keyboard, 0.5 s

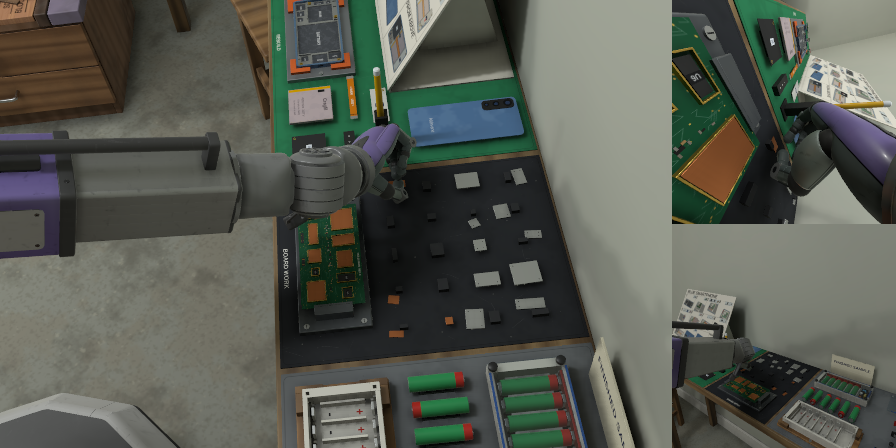R 5 897 725, 61 79 8, -6 -5 100, 0, tips 17 34 104, 18 62 105, 6 37 87, -9 31 78, -18 32 70. Base. Camera 908, -8 81 59, 99 10 0

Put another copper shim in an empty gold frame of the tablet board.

> a1 f9 thumb 0 1 1 index 0 -2 0
